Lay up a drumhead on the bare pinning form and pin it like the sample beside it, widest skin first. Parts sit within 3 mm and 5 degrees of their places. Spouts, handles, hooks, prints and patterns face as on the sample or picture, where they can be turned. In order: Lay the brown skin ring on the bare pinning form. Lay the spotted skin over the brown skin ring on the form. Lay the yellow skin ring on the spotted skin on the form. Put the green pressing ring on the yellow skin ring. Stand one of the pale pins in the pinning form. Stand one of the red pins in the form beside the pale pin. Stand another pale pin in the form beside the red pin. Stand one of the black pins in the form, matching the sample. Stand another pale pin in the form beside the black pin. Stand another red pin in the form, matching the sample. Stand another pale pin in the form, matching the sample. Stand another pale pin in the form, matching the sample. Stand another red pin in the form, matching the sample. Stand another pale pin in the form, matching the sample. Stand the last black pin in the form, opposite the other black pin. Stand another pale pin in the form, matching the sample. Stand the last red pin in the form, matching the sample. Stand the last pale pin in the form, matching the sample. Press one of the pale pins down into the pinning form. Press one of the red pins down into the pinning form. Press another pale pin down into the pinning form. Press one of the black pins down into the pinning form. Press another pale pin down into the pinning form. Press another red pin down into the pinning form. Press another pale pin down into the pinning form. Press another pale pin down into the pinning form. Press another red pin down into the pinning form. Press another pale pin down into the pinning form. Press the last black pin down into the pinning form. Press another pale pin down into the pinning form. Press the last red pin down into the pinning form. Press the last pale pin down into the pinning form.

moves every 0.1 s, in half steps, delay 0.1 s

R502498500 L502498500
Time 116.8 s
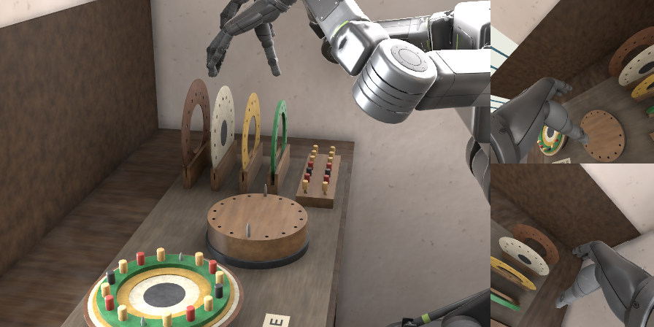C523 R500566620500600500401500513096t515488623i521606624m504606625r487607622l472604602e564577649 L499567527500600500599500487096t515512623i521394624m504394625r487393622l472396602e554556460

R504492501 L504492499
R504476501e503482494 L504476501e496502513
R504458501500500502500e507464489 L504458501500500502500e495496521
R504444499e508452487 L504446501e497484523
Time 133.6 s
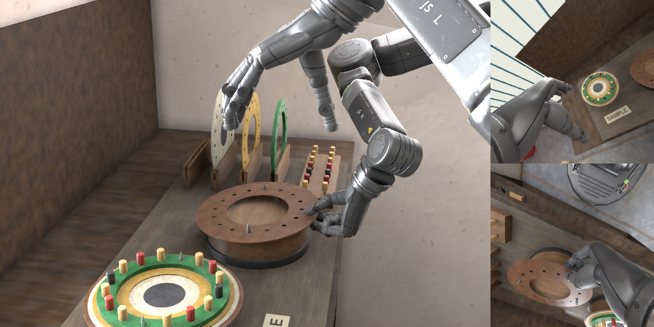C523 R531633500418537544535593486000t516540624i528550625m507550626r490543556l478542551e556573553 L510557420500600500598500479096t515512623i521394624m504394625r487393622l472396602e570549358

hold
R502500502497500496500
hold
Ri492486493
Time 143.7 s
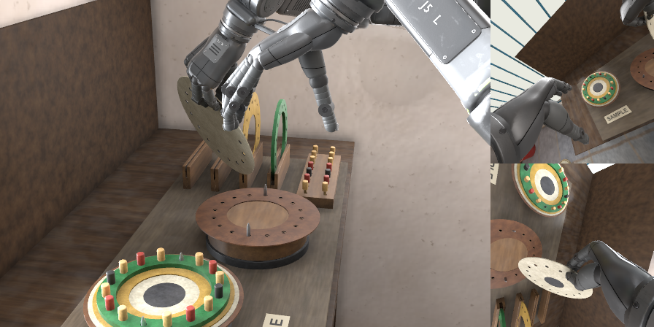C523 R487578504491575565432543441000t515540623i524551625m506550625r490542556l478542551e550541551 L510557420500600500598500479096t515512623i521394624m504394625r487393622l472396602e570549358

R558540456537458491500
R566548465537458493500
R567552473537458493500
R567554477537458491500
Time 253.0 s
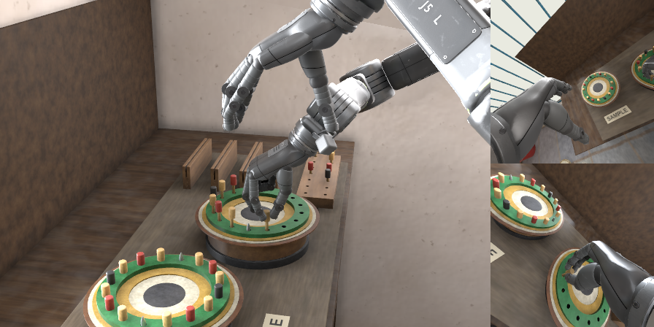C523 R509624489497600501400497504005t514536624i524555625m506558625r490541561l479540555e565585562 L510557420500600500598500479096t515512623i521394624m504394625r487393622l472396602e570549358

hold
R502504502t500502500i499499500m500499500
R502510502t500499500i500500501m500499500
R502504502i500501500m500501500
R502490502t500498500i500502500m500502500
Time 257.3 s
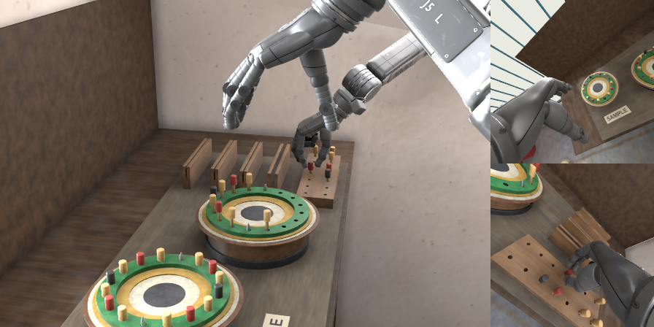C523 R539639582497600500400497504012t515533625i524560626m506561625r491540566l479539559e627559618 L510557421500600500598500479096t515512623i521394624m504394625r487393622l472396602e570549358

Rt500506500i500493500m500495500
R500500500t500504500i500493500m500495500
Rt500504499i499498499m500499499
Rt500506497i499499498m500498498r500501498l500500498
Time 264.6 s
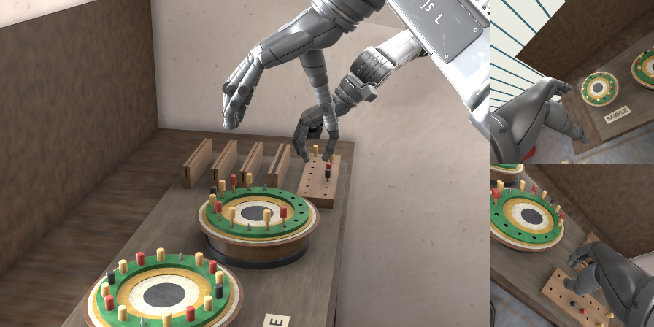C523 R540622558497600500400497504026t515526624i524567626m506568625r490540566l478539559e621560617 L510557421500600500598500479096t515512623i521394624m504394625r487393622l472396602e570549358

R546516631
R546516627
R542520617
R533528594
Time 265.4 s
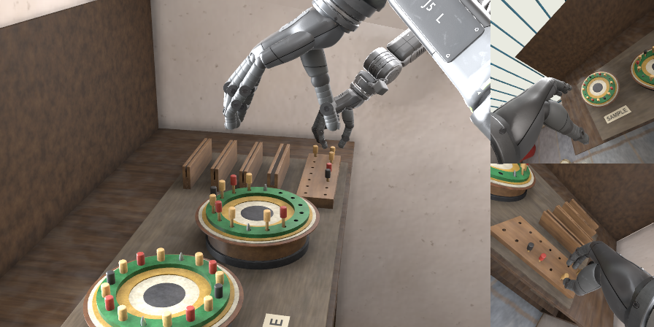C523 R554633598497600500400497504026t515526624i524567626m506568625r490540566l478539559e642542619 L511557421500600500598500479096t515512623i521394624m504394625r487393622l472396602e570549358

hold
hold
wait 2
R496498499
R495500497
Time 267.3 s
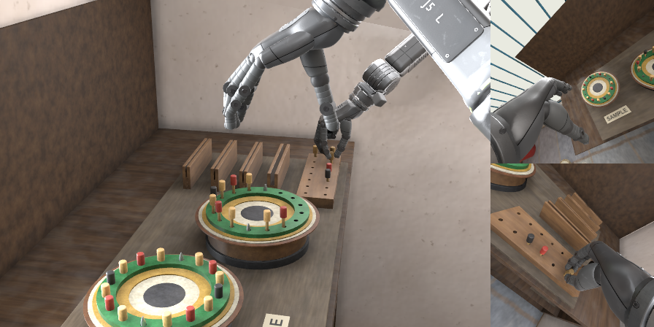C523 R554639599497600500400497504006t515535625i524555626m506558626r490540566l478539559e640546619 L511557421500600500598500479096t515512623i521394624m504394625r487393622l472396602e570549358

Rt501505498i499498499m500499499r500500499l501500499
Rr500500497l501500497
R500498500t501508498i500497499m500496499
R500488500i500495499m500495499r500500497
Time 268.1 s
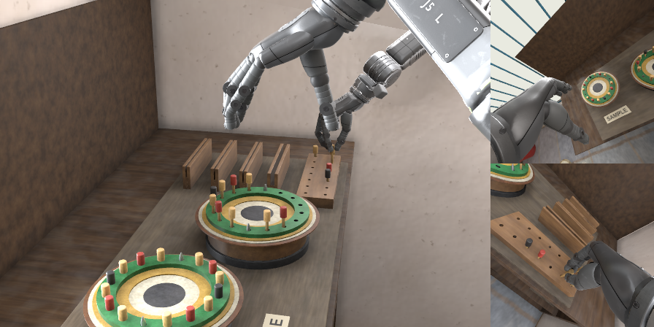C523 R554630598497600500400497504004t515536625i524553626m506558626r490541562l479540555e643541619 L510557421500600500598500479096t515512623i521394624m504394625r487393622l472396602e570549358

R483436450
R475442419
R466448398
R462458386
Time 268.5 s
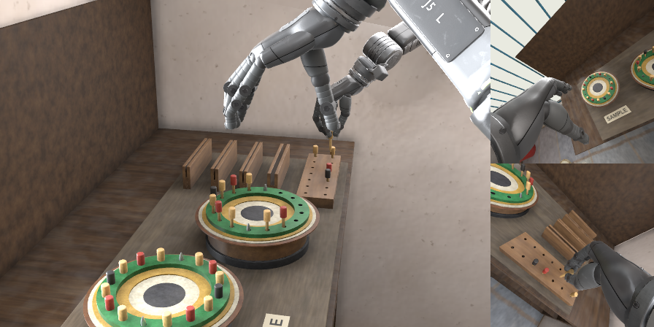C523 R549618583497600500400497504004t515536625i524553626m506558626r490541561l479540555e640544619 L511557421500600500598500479096t515512623i521394624m504394625r487393622l472396602e570549358

R462466384e419566499
R461478380e398574490
R461488378e382578478
R461496378
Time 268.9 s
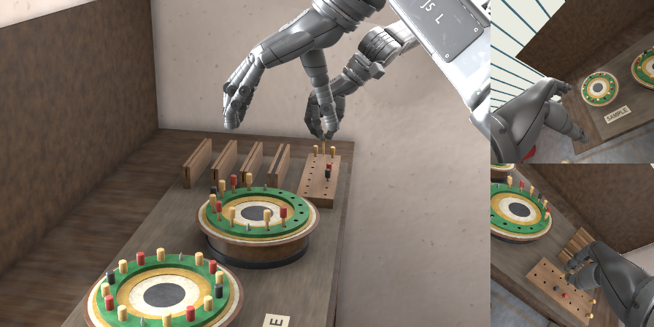C523 R541613558497600500400497504004t515536625i524553626m506558626r490541561l479540555e620559617 L510557421500600500598500479096t515512623i521394624m504394625r487393622l472396602e570549358

R461498378
R461498378
R461498378
R463498376e382548407
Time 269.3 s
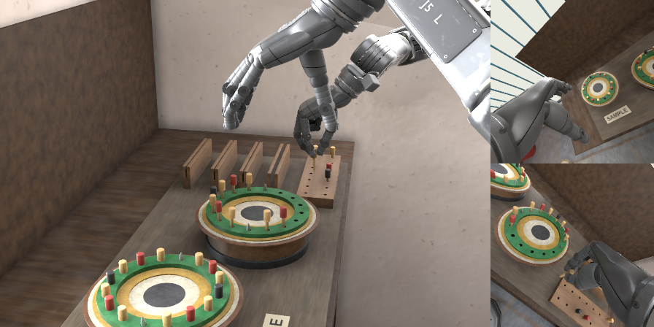C523 R533613533497600500400497504004t515536625i524553626m506558626r490541561l479540555e593574603 L510557421500600500598500479096t515512623i521394624m504394625r487393622l472396602e570549358

R463498378e391534400
R464498382e405528398
R467504392e424524400
R476512414e448518418
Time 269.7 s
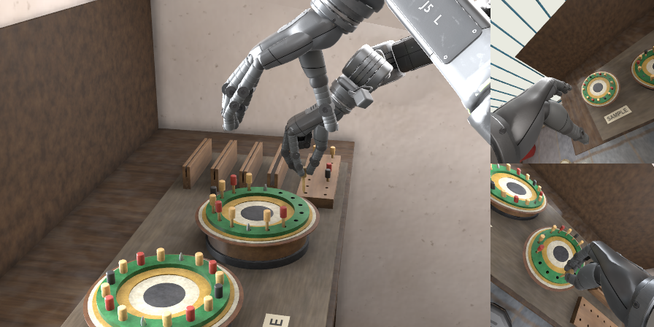C523 R526613508497600500400497504004t515536625i524553626m506558626r490541561l479540555e574581583 L510557420500600500598500479096t515512623i521394624m504394625r487393622l472396602e570549358

R483520438
R491520465
R495516480
hold
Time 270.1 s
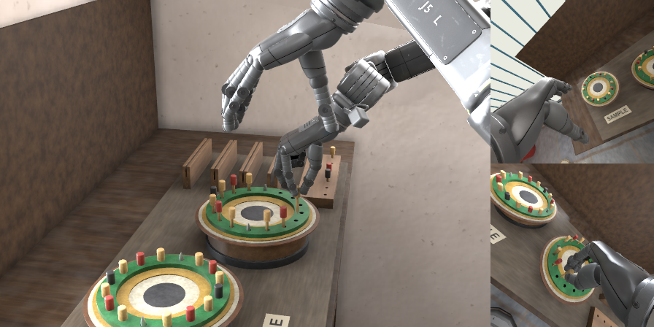C523 R523617499497600500400497504004t515536625i524553626m506558626r490541561l479540555e570583574 L510557420500600500598500479096t515512623i521394624m504394625r487393622l472396602e570549358

R502502498
hold
hold
hold
hold
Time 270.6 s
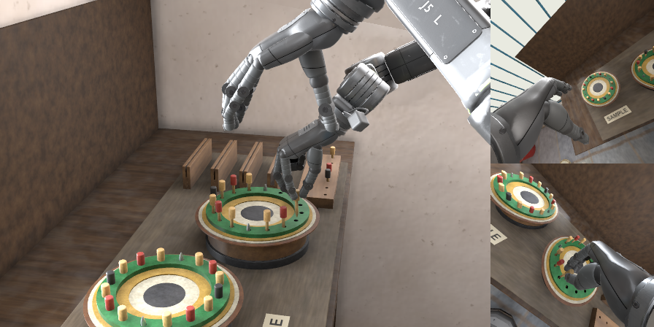C523 R523618498497600500400497504004t515536625i524553626m506558626r490541561l479540555e570584573 L510557420500600500598500479096t515512623i521394624m504394625r487393622l472396602e570549358

hold
R503498506
R505498505
hold
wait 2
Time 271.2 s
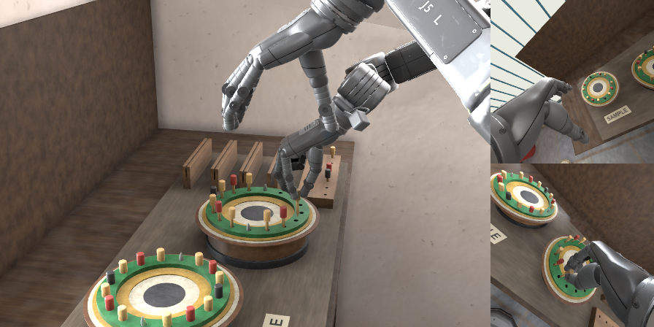C523 R523618499497600500400497504004t515536625i524553626m506558626r490541561l479540555e570584574 L510557420500600500598500479096t515512623i521394624m504394625r487393622l472396602e570549358

R498502502
R496504503
R498508502
R500512502
R502516502
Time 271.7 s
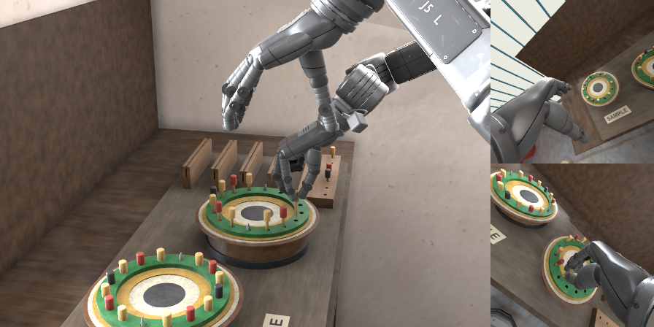C523 R522619499497600500400497504004t515536625i524553626m506558626r490541561l479540555e570585574 L510557420500600500598500479096t515512623i521394624m504394625r487393622l472396602e570549358

R502518502
R500518502
R500516502
R502510502
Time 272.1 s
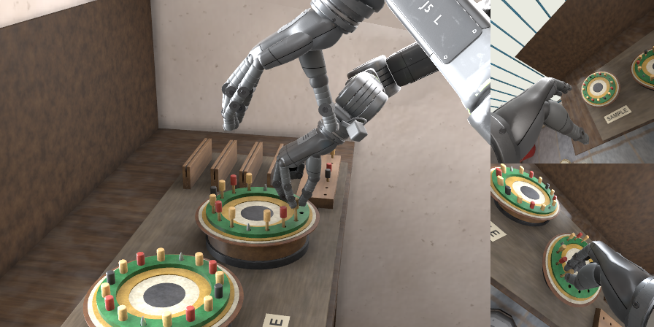C523 R522623499497600500400497504004t515536625i524553626m506558626r490541561l479540555e572586574 L510557420500600500598500479096t515512623i521394624m504394625r487393622l472396602e570549358

hold
hold
R500506502t501503499i499499499m500498499
R500510502t500499500i500499500m500499500
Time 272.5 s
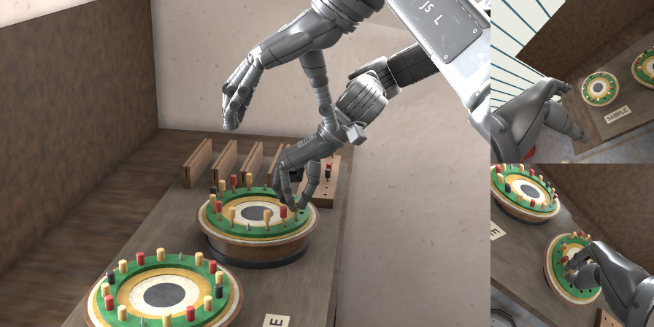C523 R522624499497600500400497504003t515536625i524553626m506558626r490541561l479540555e572587574 L510557420500600500598500479096t515512623i521394624m504394625r487393622l472396602e570549358

R502506502i500501500m500501500
R502492502t499499500i500502500m500502500
R502476502t500498500i500503500m500503500
R503460504t500497500i500504500m500503500e486480504
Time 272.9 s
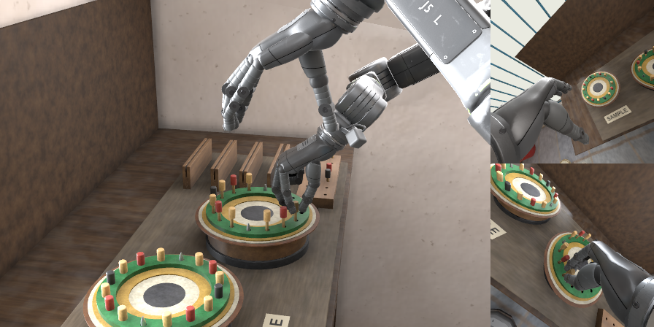C523 R522625499497600500400497504007t515534625i524554626m506560626r490541561l479540555e572586574 L510557420500600500598500479096t515512623i521394624m504394625r487393622l472396602e570549358

R509456519t500493499i500513500m500507499r500500502l500500501
R516464540t500491499i500514500m500508499l500500502
R526478571t500494499i500510499m500506499r500499503
R533494594t500497500r500500502l500500502
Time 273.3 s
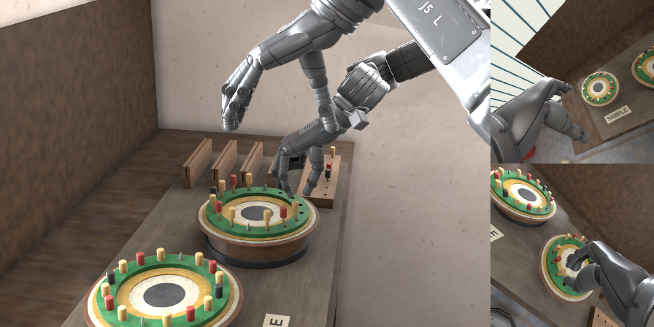C523 R524617504497600500400497504024t515527624i524566626m506567625r490541563l478540557e574582581 L510557420500600500598500479096t515512623i521394624m504394625r487393622l472396602e570549358

R542508611r500500502e578478596
R545516619r500500502e597470602
R547522623l500499501e610462598
R545524623e619454589
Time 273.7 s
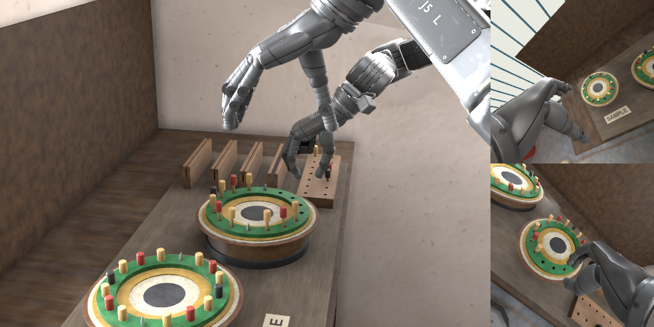C523 R533619527497600500400497504027t515526624i524568625m506568625r490540566l478540558e593577602 L510557421500600500598500479096t515512623i521394624m504394625r487393622l472396602e570549358

R545524623e622444576
R546524625l501499501e622432564
R544526617
R541528609
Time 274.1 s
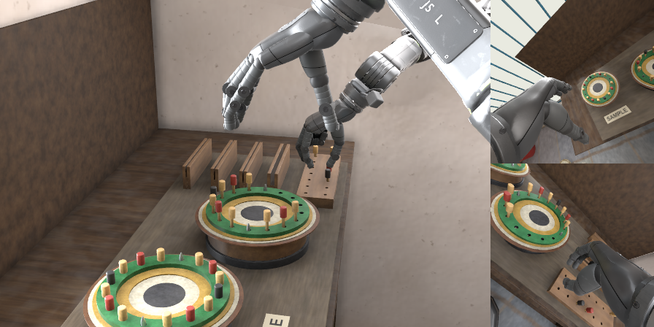C523 R542624553497600500400497504027t515526624i524568625m506568625r490540566l479539559e618564616 L510557420500600500598500479096t515512623i521394624m504394625r487393622l472396602e570549358

R530532587
R521536562
R513532537
R507524521
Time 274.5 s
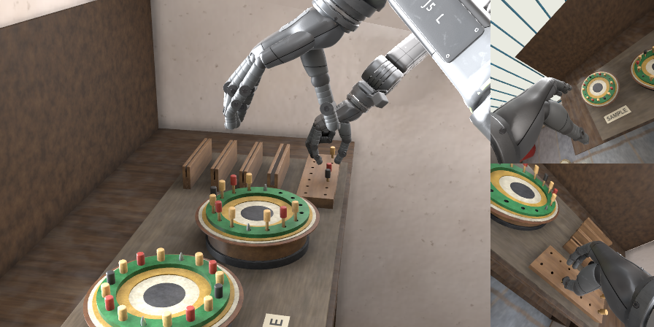C523 R548632569497600500400497504027t515526624i524568625m506568625r490540566l479539560e629557619 L511557421500600500598500479096t515512623i521394624m504394625r487393622l472396602e570549358

R501510510
hold
hold
R500500500
R500502500t500503500i499498500m500497500
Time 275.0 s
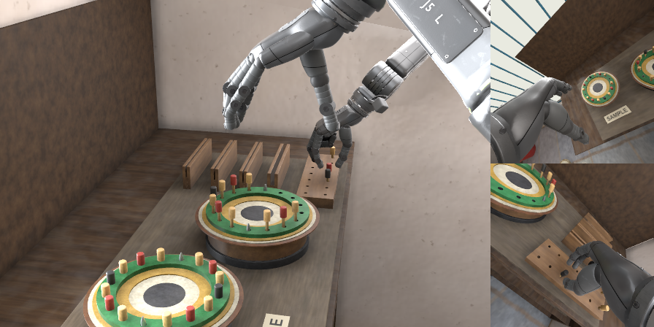C523 R548634571497600500400497504027t515526624i524568625m506568625r490540566l479539560e630557619 L510557421500600500598500479096t515512623i521394624m504394625r487393622l472396602e570549358

R500514500t500505500i499496500m500495500
R500526498
R500524498t500504500i500496500m500495500
R500514500t500504500i500496500m500495500
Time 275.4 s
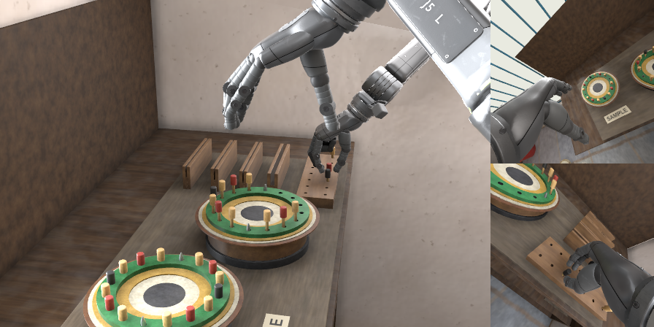C523 R548638571497600500400497504018t515531624i523564625m506563625r490540566l479539560e629559618 L510557421500600500598500479096t515512623i521394624m504394625r487393622l472396602e570549358

R500506500t500504500m500495500
R500502500t500504500i500496500m500495500
Rt500504500i500496500m500495500
Rt500504500i500496500m500495500
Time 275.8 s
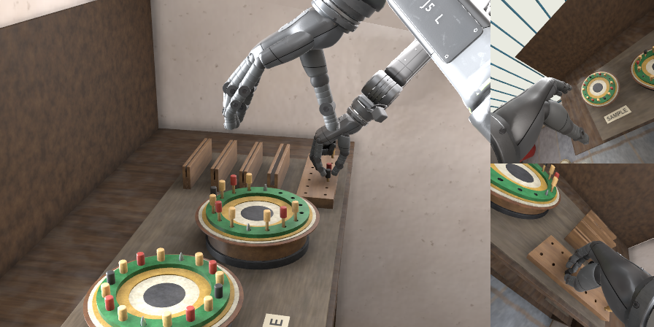C523 R548639571497600500400497504008t515535624i523559625m506557625r490540566l479539560e629559618 L510557421500600500598500479096t515512623i521394624m504394625r487393622l472396602e570549358

Rt500504500i500496500m500495500
Rt500502499i500499500m500499499
Rt500505498i500499499m500499498r500500498l500501498
R500498500r500500497l500500497
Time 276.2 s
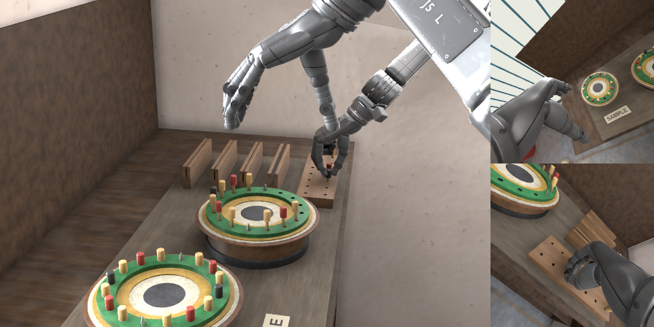C523 R548639571497600500400497504006t515536624i524558625m506555625r490540566l479539559e629559618 L510557421500600500598500479096t515512623i521394624m504394625r487393622l472396602e570549358

R500488500t500506498i499497499m500497499
R500472500t500505499r500500497l500500498
R500452498
R497436494
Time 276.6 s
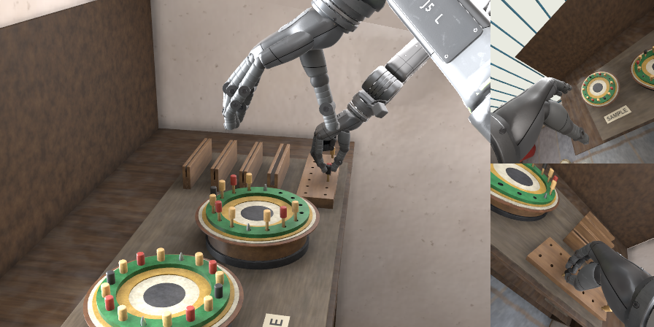C523 R548634571497600500400497504005t515536624i523558625m506555625r490540562l479539556e630557619 L510557421500600500598500479096t515512623i521394624m504394625r487393622l472396602e570549358

R488430473r500501498l500501499
R480436446
R470444415e430538487
R463450394e395552474
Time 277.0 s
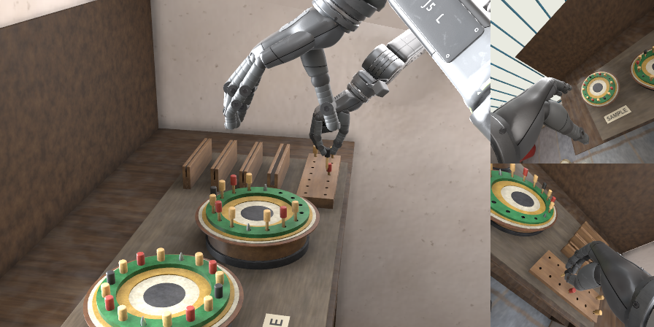C523 R545620561497600500400497504005t515536624i523558625m506555625r490541561l478540555e623559618 L511557421500600500598500479096t515512623i521394624m504394625r487393622l472396602e570549358

R459456380
R459468380
R457480379
R457490379
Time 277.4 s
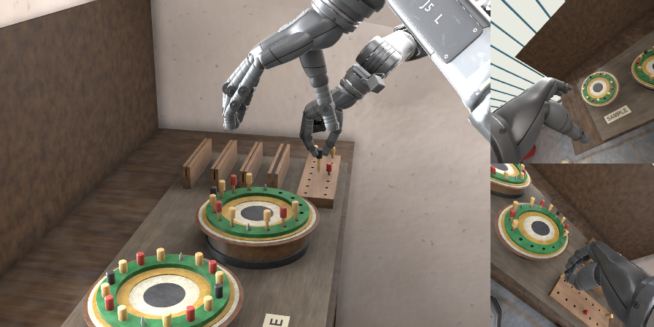C523 R536614536497600500400497504005t515536624i523558625m506555625r490541561l478540555e597572606 L510557420500600500598500479096t515512623i521394624m504394625r487393622l472396602e570549358

R459496378e381542399
R462502388
R469510409
R481520434500500500500
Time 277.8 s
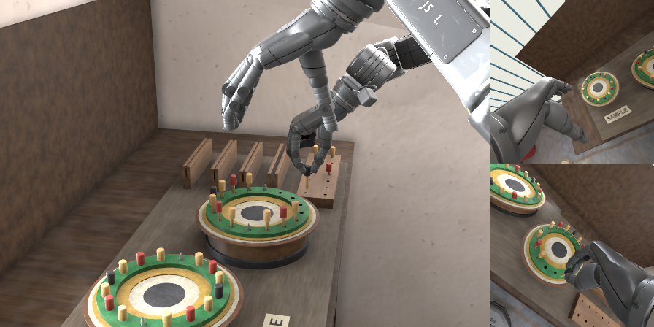C523 R528614512497600500400497504005t515536624i523558625m506555625r490541561l478540555e577580587 L510557420500600500598500479096t515512623i521394624m504394625r487393622l472396602e570549358

R489522461
R495516480
R499508492
hold
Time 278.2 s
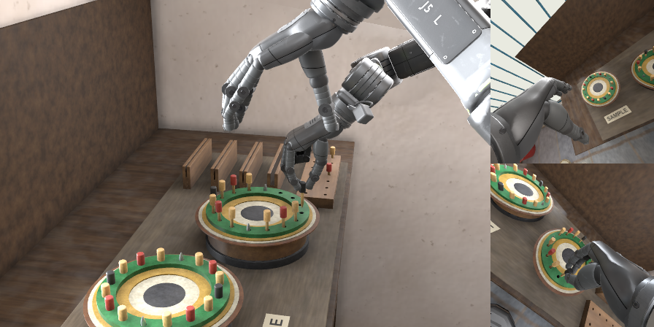C523 R526618506497600500400497504005t515536624i523558625m506555625r490541561l478540555e574583581 L510557420500600500598500479096t515512623i521394624m504394625r487393622l472396602e570549358

hold
hold
R502502502
R502504502
R500508502
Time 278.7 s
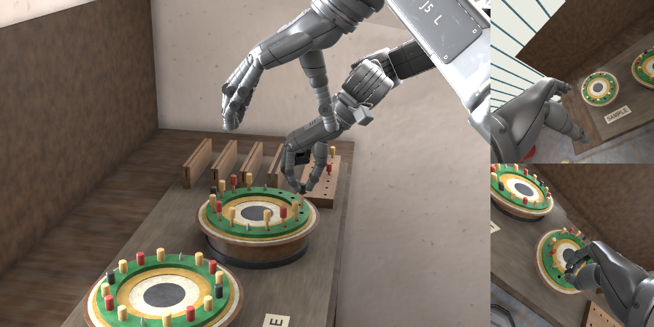C523 R526619506497600500400497504005t515536624i523558625m506555625r490541561l478540555e574583581 L510557420500600500598500479096t515512623i521394624m504394625r487393622l472396602e570549358

R500512502
R502516502
R502518502
R502520502
